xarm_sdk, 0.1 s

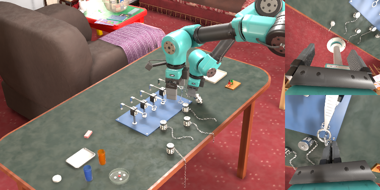R 710 -155 59, 16 1 -99, 10 -100 0, 5. L 676 236 323, 0 0 -100, 0 -100 0, 94. Camera 306 1493 1140, 32 -78 -54, -94 -35 -4
right.set_servo_cartesian([709.8, -154.9, 58.6, 179.8, -9.4, 5.6])
right.set_gripper_position(42)
left.set_servo_cartesian([675.9, 236.2, 323.1, -180.0, -0.1, 0.0])
left.set_gripper_position(850)

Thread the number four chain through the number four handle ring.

right.set_servo_cartesian([708.7, -155.8, 28.0, 179.9, -9.3, 5.4])
left.set_servo_cartesian([676.4, 235.6, 322.8, -180.0, -0.1, 0.0])
